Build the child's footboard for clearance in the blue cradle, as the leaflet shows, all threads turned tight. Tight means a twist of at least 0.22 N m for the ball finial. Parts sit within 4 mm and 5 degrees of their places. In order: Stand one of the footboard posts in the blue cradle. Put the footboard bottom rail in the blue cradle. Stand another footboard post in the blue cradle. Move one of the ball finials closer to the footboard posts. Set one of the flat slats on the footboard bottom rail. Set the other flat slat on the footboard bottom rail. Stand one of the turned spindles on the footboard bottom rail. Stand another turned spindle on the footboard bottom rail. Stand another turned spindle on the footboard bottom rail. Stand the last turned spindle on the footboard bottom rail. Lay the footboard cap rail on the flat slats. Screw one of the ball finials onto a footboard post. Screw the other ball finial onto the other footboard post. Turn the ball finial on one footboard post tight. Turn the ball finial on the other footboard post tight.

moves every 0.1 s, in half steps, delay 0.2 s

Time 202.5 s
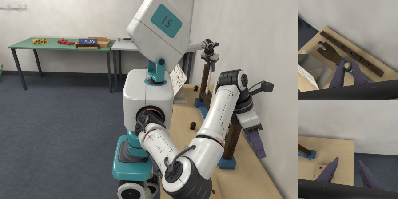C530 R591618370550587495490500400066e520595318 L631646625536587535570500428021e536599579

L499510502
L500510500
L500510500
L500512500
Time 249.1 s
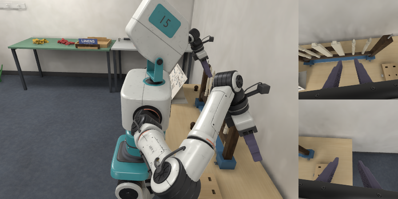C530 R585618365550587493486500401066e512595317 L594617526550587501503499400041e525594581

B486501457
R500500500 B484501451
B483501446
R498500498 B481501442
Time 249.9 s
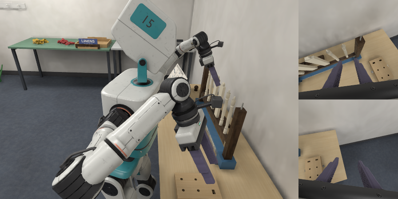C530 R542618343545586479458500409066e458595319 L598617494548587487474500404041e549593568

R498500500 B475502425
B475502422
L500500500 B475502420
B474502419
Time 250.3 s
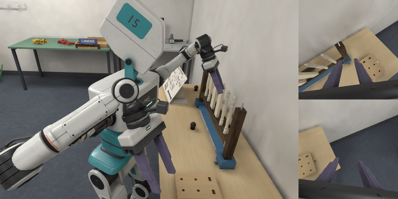C530 R506618335540586469439500421066e419595330 L594617470544587476453500412041e563593553

B473502418
B473502417
B473502417
B473502418
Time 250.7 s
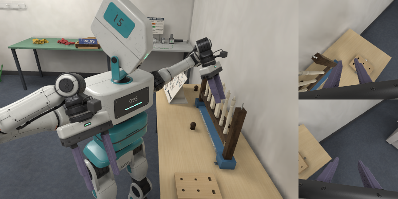C530 R465618337531586460421500439066e379595354 L584617445536587466432500426041e574593533

B474502418
B474502419
B474502420
B475502422
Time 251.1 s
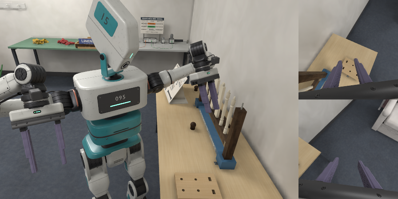C530 R425618349519586454408500461066e346595387 L567617423526587458416500446041e581593510

B476502425
B476502428
B477501431
B479501434
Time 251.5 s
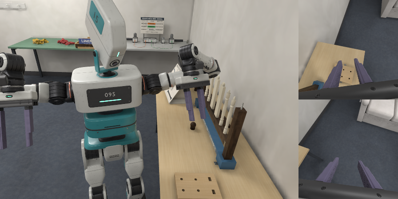C530 R391618369508586450401500485066e324595425 L547617406515587453405500468041e581593488

B480501438
B481501442
L502500501 B483501446
B485501451
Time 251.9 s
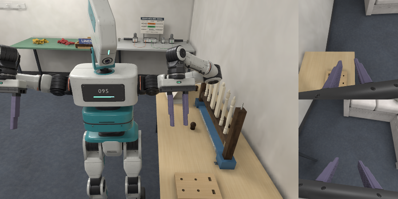C530 R366618392497586450400500505066e312595461 L527617397505587451401500489041e577593470

R501500498 B486501457
B487500462
B489500467
R500500498 B491500473
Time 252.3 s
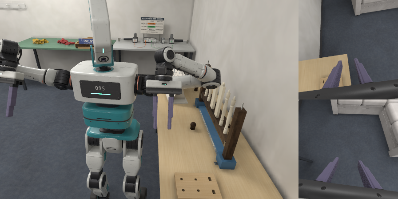C530 R352618413490586451402500521066e309595489 L511617392498587450400500504041e572593457

L502500500 B493500479
R502500498 B495500484
L502500500 B497500490
hold
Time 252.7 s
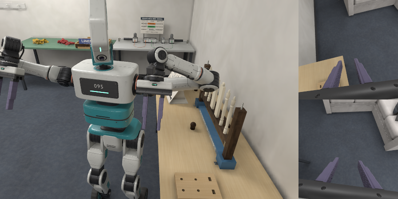C530 R345618425485586452404500529066e309595505 L502617391493587451401500513041e568593450

B496500501
B489500503
B481500504
R501498504 B473500505
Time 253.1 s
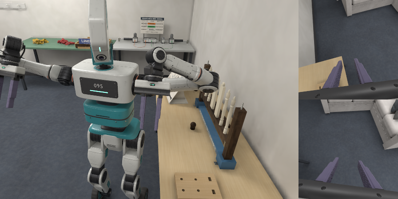C530 R344618428484587452405500531066e309595508 L501617391492587451401500514041e568594449

B465500507
B458500508
B452500510
B447499511
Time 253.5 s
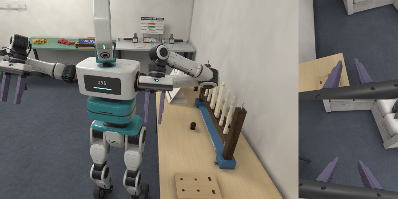C530 R348618437485587452404500529066e312595517 L505617403493587451401500513041e571594462

B442499512
B438499513
B435499513
B433499514
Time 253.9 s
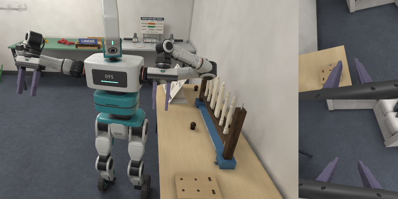C530 R355618457487587452403500526066e317595536 L514617428495587451400500509041e577594490

B432499514
B431499514
B432500514
B433500514
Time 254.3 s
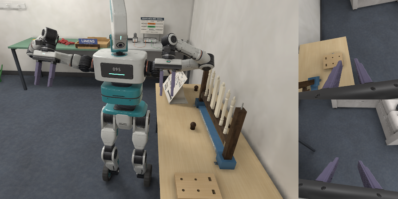C530 R364618483489587451402500522066e322595559 L523617461497587450400499505041e584594525

B435499513
B439499513
B443499512
B448499511
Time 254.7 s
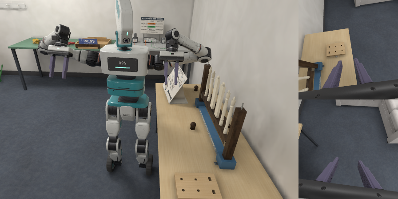C530 R372618509491586451402500518066e326595584 L532617494499587450400499501041e590594560

B453500510
B459500508
B466500507
B474500505
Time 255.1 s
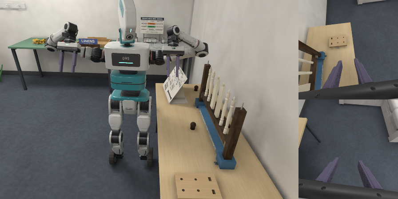C530 R377618529493586450401500514066e329595602 L537617520501587450400499497041e593594588

B482500504
B489500502
B496500503
B499500511
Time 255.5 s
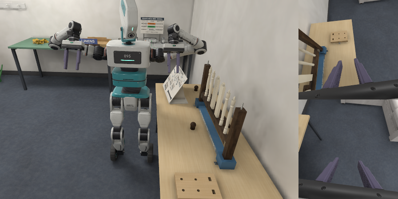C530 R379618540493586450401500513066e330595612 L540617534502587450400499496041e594594603

B499500526
R503500499 L502500501 B497500542
L503500503 B495500554
B494499562
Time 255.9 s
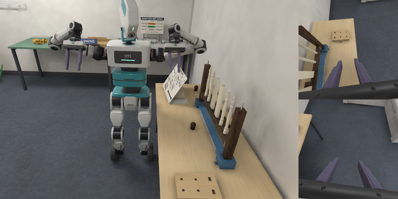C530 R383618538496587450400500509066e331595608 L543617538504587450400500492041e596594609

L502500501 B494499566
R500500500 B494500566
B495500561
B496500551
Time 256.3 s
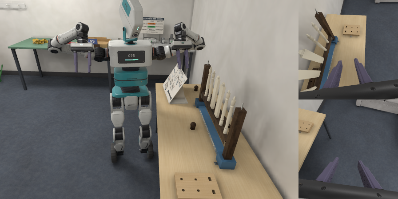C530 R403618527505587450400500490066e339595587 L561617557513587452404499473041e599594637

B497500538
L497500497 B498500523
R497500500
L497500497
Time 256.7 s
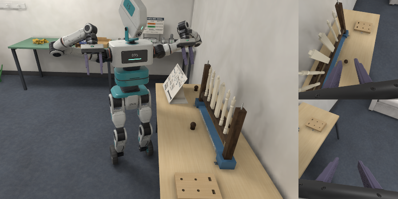C530 R422618521513587452403500474066e349594569 L573617576520587454409499458041e597594661

hold
hold
L501500501
hold
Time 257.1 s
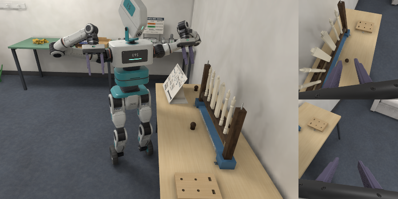C530 R423618521513587452404500473066e350595568 L573617577521587455410500457041e597594662

hold
hold
E512500
E539500
E569500
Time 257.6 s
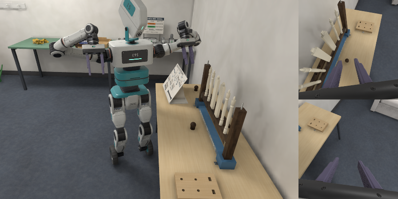C530 R423618521513587452404500473066e350595568 L574617577521587455410500457041e597594662

E589500
E588500
E565500
hold
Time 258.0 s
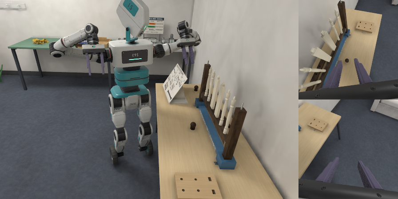C530 R423618521513587452404500473066e350595568 L574617577521587455410500457041e597594662

hold
hold
hold
hold
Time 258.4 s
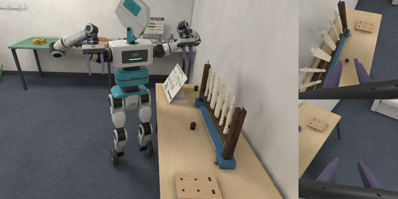C530 R423618521513587452404500473066e350595568 L574617577521587455410500457041e597594662

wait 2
B502500505
B506500520
B512500538
R506500498 L504502501 B517501551
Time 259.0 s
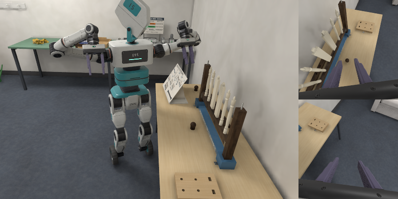C530 R425618520514586452404500472066e350595567 L574617578522587455410500456041e597594663

B519501557
B518501557
B515501549
B510501534
